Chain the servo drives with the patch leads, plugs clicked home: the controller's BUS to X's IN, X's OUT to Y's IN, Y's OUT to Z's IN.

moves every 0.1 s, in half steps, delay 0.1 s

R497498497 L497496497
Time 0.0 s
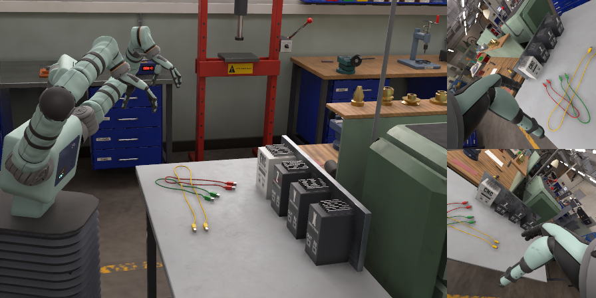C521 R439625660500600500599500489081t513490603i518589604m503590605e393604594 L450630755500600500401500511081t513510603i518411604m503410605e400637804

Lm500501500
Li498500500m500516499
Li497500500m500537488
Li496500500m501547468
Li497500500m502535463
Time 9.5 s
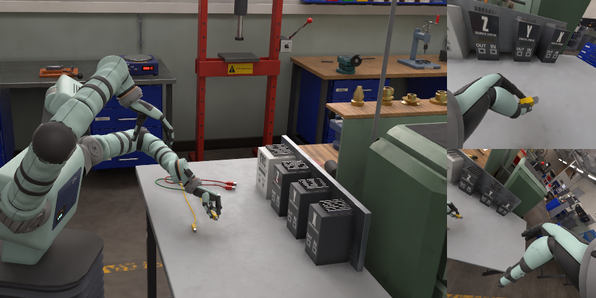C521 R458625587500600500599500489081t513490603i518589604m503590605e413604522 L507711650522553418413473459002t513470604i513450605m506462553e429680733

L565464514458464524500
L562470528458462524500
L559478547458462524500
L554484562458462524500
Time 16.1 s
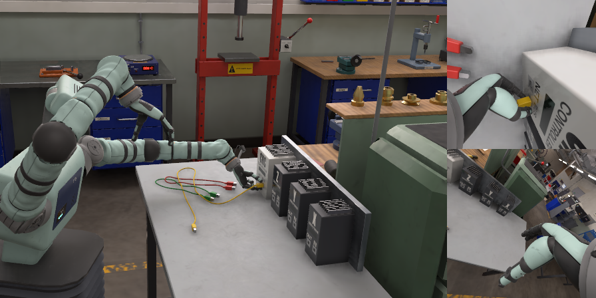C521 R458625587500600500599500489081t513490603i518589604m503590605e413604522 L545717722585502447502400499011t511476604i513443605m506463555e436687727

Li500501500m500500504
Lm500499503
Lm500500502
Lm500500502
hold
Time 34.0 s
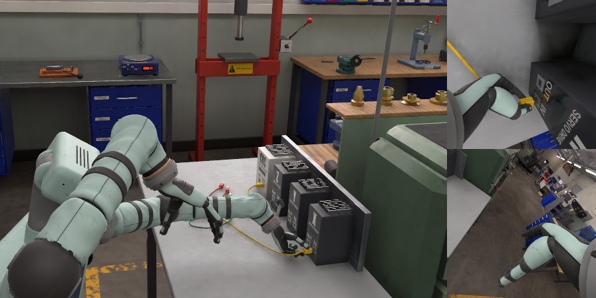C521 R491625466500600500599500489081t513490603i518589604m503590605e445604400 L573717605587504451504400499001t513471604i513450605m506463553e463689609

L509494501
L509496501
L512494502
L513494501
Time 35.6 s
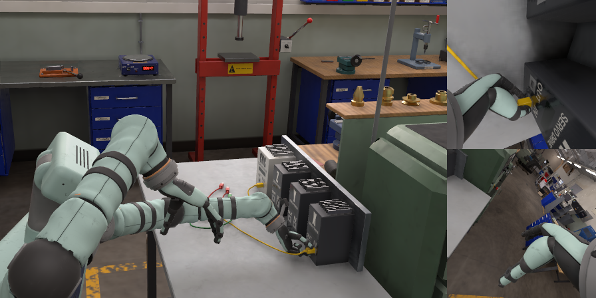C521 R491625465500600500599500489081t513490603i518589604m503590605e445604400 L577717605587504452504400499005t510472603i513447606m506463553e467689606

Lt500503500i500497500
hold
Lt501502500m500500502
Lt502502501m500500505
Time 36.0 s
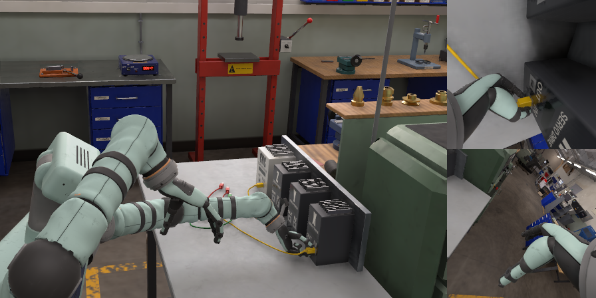C521 R491625466500600500599500489081t513490603i518589604m503590605e445604400 L576717605587504452504400499009t510475603i513445606m506463554e467689607

Lm500501506
Lm500500503
Lt501501500m500500502
Lm499500502
hold
L496496500t501502500i500498499m500500502
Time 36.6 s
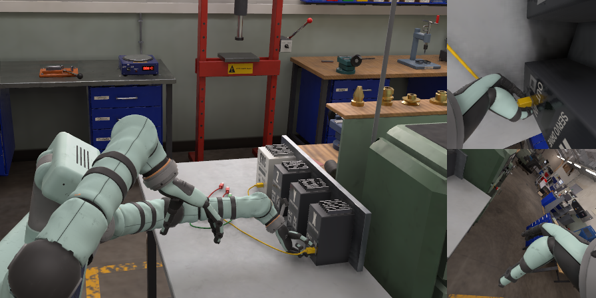C521 R491625466500600500599500489081t513490603i518589604m503590605e445604400 L576717605587504452504400499010t512477604i513444606m505464560e467689607

L481494506m500500502
L465490515
L449478524t500501500i500499500
L437464527
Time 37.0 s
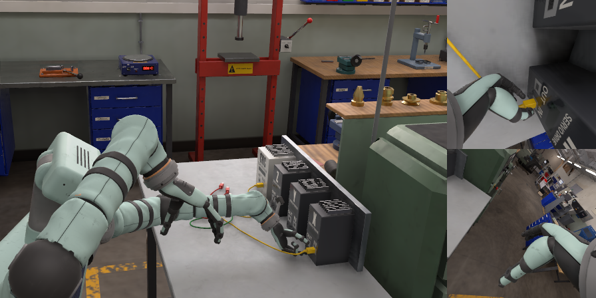C521 R491625466500600500599500489081t513490603i518589604m503590605e445604400 L570715609588504452504400499013t513479604i513443605m505464562e459687612

L439442519
L447426509
L461428501
L475440498
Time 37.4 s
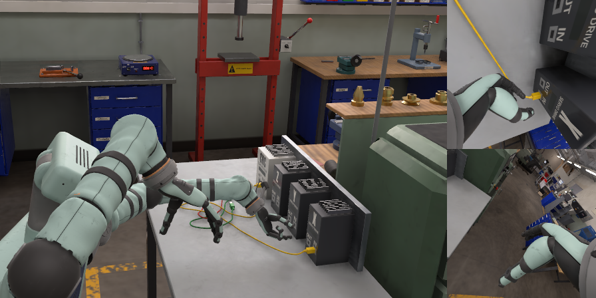C521 R491625466500600500599500489081t513490603i518589604m503590605e445604400 L559702612588504452504400499013t513479604i513442605m505464562e448677619

L486464497
hold
hold
hold
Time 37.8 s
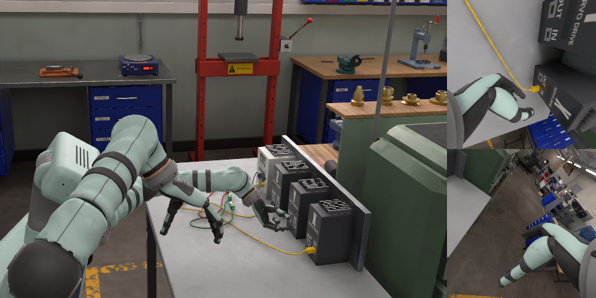C521 R491625466500600500599500489081t513490603i518589604m503590605e445604400 L557698612587504452504400499013t513479604i513442605m505464562e446675620

L498490496
L505442476503508488500
L513340434516524465500e506446498
L501252389529538444500e502406495
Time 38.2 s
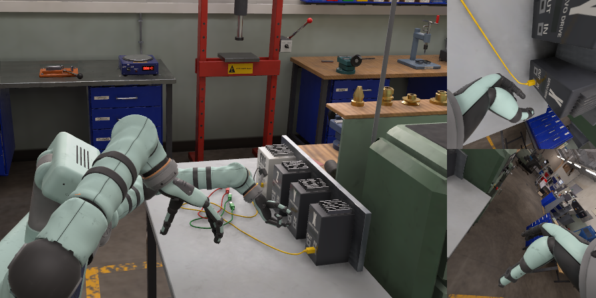C521 R491625466500600500599500489081t513490603i518589604m503590605e445604400 L559674602581493441486401492013t513479604i513442605m505464562e447669620

L471244375531540441500e491406493
L461322408521528458500e489440494
L477420460508514479500e497480497
L492480492e506502499
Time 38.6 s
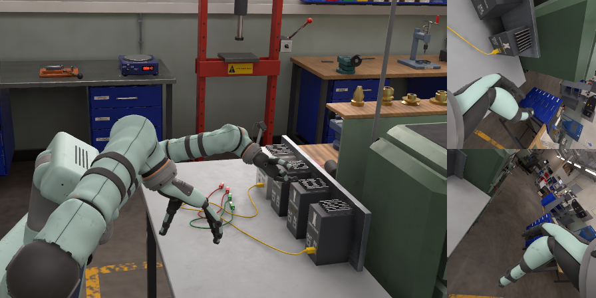C521 R490625465500600500599500489081t513490603i518589604m503590605e445604400 L553643586567483427460410484013t513479604i513442605m505464562e445654619

hold
hold
hold
L494494496 B500503502
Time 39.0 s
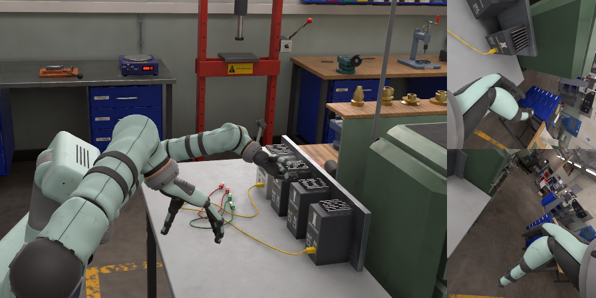C521 R491625466500600500599500489081t513490603i518589604m503590605e445604400 L554643586566483427459410484013t513479604i513442605m505464562e445654619

B501509507
B502516512
B502523517
B502530521
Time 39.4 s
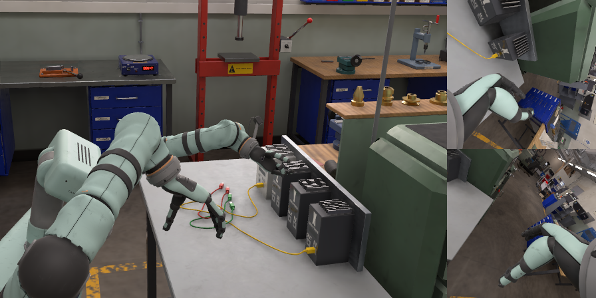C521 R494625477500600500600500493081t513490603i518589604m503590605e450604409 L551643600569483430460410482013t513479604i513442605m505464562e442654627

B503536526
B503542530
B503547534
B503551538
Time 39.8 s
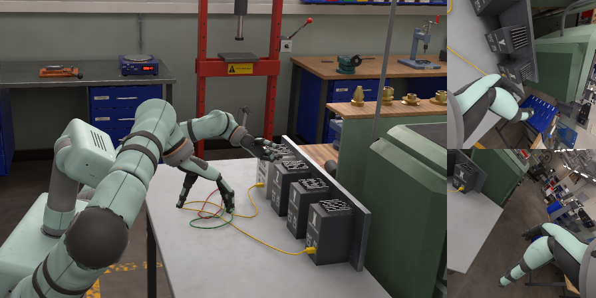C521 R497625502500600500600500501081t513490603i518589604m503590605e460604432 L545643629575483436461410479013t513479604i513442605m505464562e432654649

B503556541
B503560544
B504563546
B504566548
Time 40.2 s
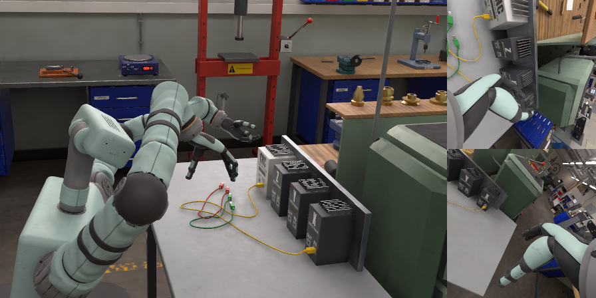C521 R499625542500600500599500515081t513490603i518589604m503590605e471604468 L528643675583483446464410474013t513479604i513442605m505464562e414654679

B503568550
B503570551
B504571551
B504571552
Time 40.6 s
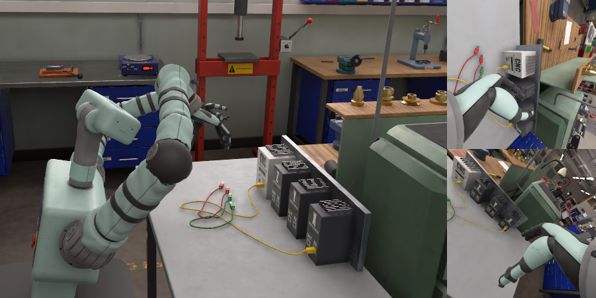C521 R493625589500600500595500530081t513490603i518589604m503590605e478604511 L502643725590483460469410469013t513479604i513442605m505464562e389654711

B503570552
B503569550
B504567548
B504565547
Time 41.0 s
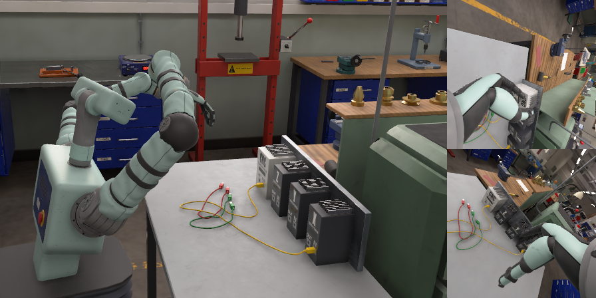C521 R481625635500600500589500545081t513490603i518589604m503590605e478604554 L468643770595483475474410465013t513479604i513442605m505464562e358654738

B503562545
B503558543
B503553540
B503549536
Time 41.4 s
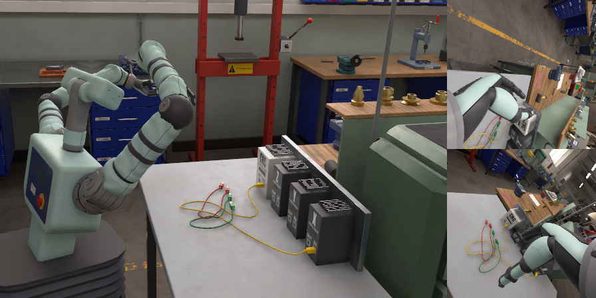C521 R464625671500600500583500556081t513490603i518589604m503590605e473604591 L434643804598482488479410462013t513479604i513442605m505464562e330654757

B503544531
B503538527
B502532524
B502526519
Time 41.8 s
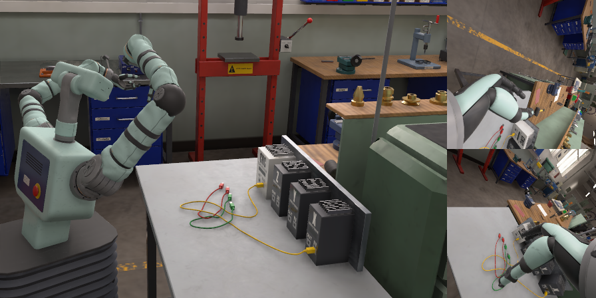C521 R451625694500600500577500563081t513490603i518589604m503590605e466604615 L409643823598483496483410460013t513479604i513442605m505464562e309654767

B502520514
B501513510
B500506505
hold
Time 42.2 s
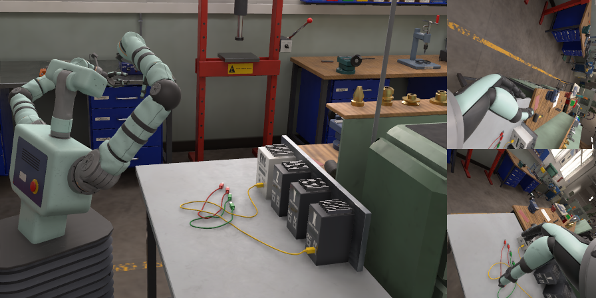C521 R446625702500600500575500566081t513490603i518589604m503590605e464604623 L399643830598482499484410459013t513479604i513442605m505464562e302654771

hold
hold
hold
hold
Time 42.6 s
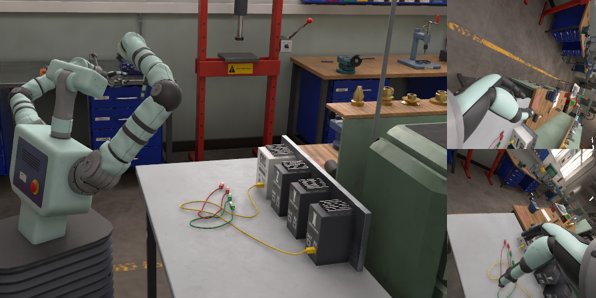C521 R446625701500600500575500566081t513490603i518589604m503590605e463604623 L400643829598483499484410459013t513479604i513442605m505464562e302654771

hold
hold
hold
hold
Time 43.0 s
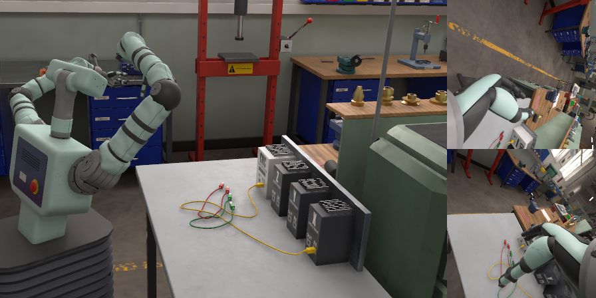C521 R446625701500600500575500566081t513490603i518589604m503590605e463604623 L400643829598483499484410459013t513479604i513442605m505464562e302654771

Ri499500500m500492500
Ri497500500m500471494
Ri496500500m501454476
Ri496500500m502459464
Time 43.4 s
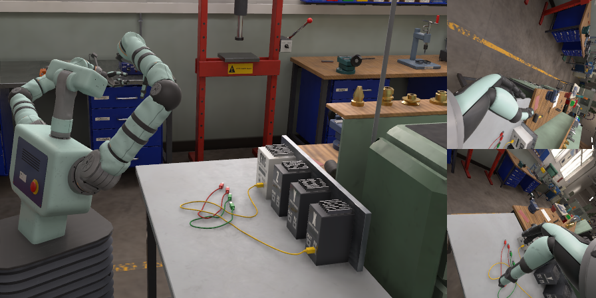C521 R446625701500600500575500566067t513490603i515589604m503550591e463604623 L400643829598483499484410459013t513479604i513442605m505464562e302654771

Rm503477468
hold
Rm500498493
Rm500500495
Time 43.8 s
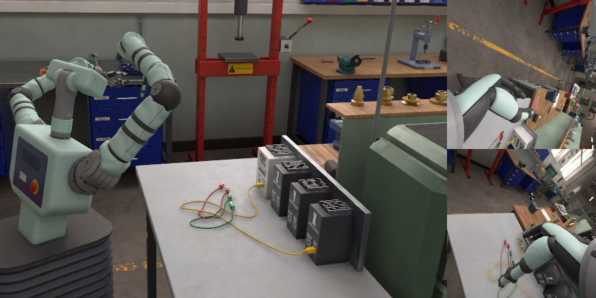C521 R446625701500600500575500566061t513489603i513589604m505537566e463604623 L400643829598483499484410459013t513479604i513442605m505464562e302654771

R501500497499502503500t500503501i500492501
R507506497496510506500t500509501i500486501
R516514496492520512500t500511501i500485501
R524522494487530521500t500512500i500487500
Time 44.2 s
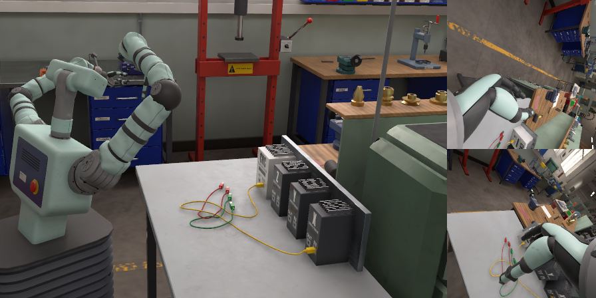C521 R448627701494600497580506559046t513497605i513576605m505537563e463604624 L399643829598483499484410459013t513479604i513442605m505464562e302654771

R530530494484540529500t500511500i500487500
R534536494485546532500t500512500i500488500
R538540493488548533500t500512500i500493500
R539540490488548533500t500510500i500495500
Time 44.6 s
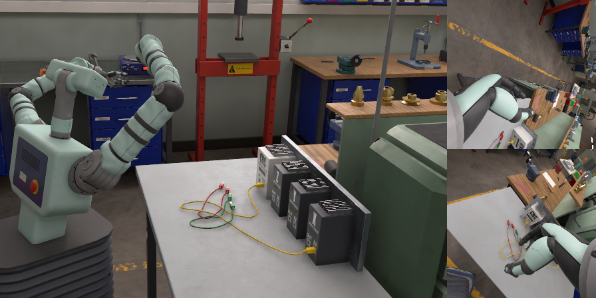C521 R454635700468594492590533528025t513511605i513562605m505537563e467608628 L400643829598483499484410459013t513479604i513442605m505464562e302654771

R540540487490550533500t500509500i500496500
R540542487492552532500t500502499i500494499m500500499
R538542488494552531500t500499500i500499500m500499500
R541544489495554528500t500501500
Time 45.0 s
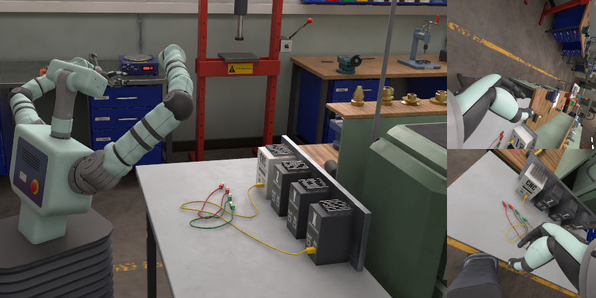C521 R464646699442581507580558485018t513517604i513557605m505536562e474615627 L400643829598483499484410459013t513479604i513442605m505464562e302654771

R540546487496554528500t500511498i501491498m500500499
R539546485498554527500t500503500i499500500m500501500
R539546485498554525500i500502500
R542546487499556522500t500498501m500500501
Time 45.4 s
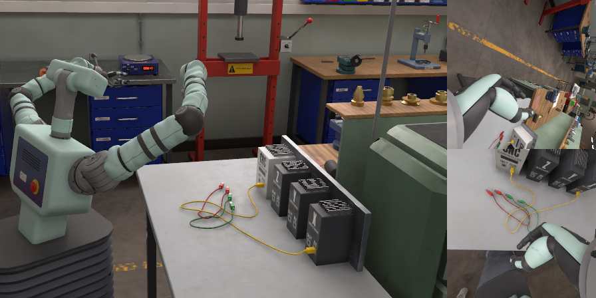C521 R471655697435570528558570458012t513522604i513556605m505537562e482626622 L400643829598483499484410459013t513479604i513442605m505464562e302654771

R540546487498558520500
R539548485497558519500
R541550485496558517500
R542548487494558518500
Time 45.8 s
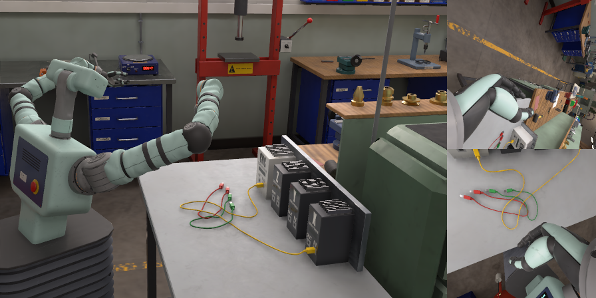C521 R482667696446561558518575437014t513521605i513558605m505537563e487636615 L400643829598483499484410459013t513479604i513442605m505464562e302654771

R540548487492558517500
R540550487491558515500
R541550489489558515500
R541548489487558514500
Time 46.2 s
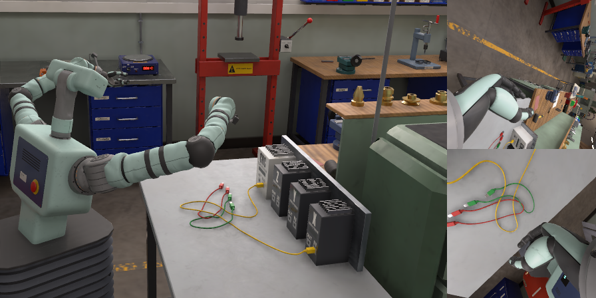C521 R491677694465561571483571432014t513521605i513558605m505537563e489643610 L400643829598483499484410459013t513479604i513442605m505464562e302654771

R541548489485558515500
R539548490484556518500
R540548492482554519500
R540546492481554521500
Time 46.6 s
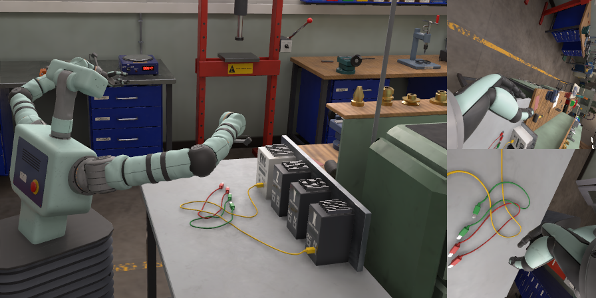C521 R501689693488567573445557439014t513521605i513558605m505537563e490649609 L400643829598483499484410459013t513479604i513442605m505464562e302654771

R538546493480552524500
R537546495479550526500
R537544495479548528500
R534542494480548530500
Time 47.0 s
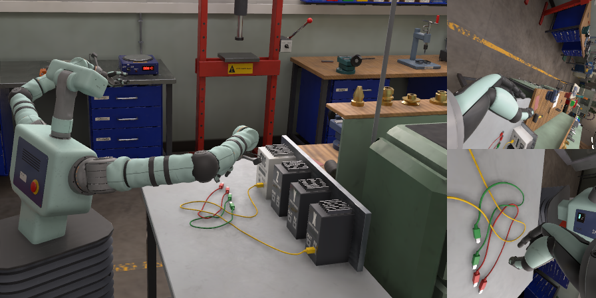C521 R510700692500577564415534459014t513521605i513558605m505537563e492655613 L400643829598483499484410459013t513479604i513442605m505464562e302654771

R532540493483544531500
R525532494486538530500
R520526496489532526500
R514520496494524522500
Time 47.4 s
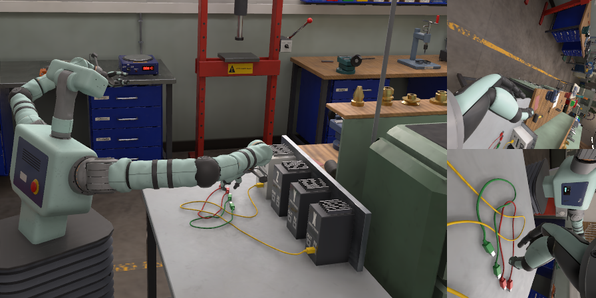C521 R517709690498584554402508484014t513521605i513558605m505537563e493661618 L400643829598483499484410459013t513479604i513442605m505464562e302654771

R514518496496518517500
R514524496
R516526496
R511518495500500500500
